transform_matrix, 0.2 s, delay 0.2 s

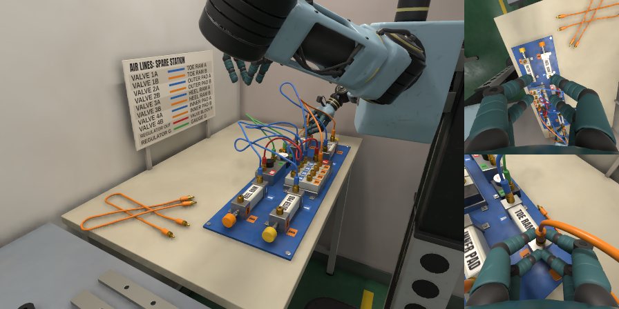R 354 -410 86, 47 58 -67, 82 -57 9, 7, tips 19 -13 130, 19 11 129, -19 4 130, -19 -5 130. L 344 202 396, 0 0 -100, 96 -28 0, 26, tips 18 21 131, 19 -21 131, -19 -21 131, -19 21 131. Base. Camera 36 790 495, 47 -79 -40, -86 -51 -2
right matrix: 0.331 0.816 0.474 0.354 0.585 -0.572 0.575 -0.410 0.740 0.087 -0.666 0.086; gripper: 0.007; thumb: 0.019 -0.013 0.130; index: 0.019 0.011 0.129; middle: -0.019 0.004 0.130; ring: -0.019 -0.005 0.130
left matrix: 0.276 0.961 0.000 0.344 0.961 -0.276 0.001 0.202 0.001 0.000 -1.000 0.396; gripper: 0.026; thumb: 0.018 0.021 0.131; index: 0.019 -0.021 0.131; middle: -0.019 -0.021 0.131; ring: -0.019 0.021 0.131
base: 0.000 0.000 0.000

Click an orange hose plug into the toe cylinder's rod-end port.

right matrix: 0.341 0.817 0.465 0.355 0.590 -0.572 0.571 -0.409 0.732 0.079 -0.677 0.078; gripper: 0.000; thumb: 0.019 0.019 0.109; index: 0.019 -0.031 0.094; middle: -0.019 -0.035 0.091; ring: -0.019 0.036 0.092
left matrix: 0.276 0.961 -0.003 0.346 0.961 -0.276 0.002 0.200 0.002 -0.003 -1.000 0.396; index: 0.019 -0.022 0.131; middle: -0.019 -0.020 0.131
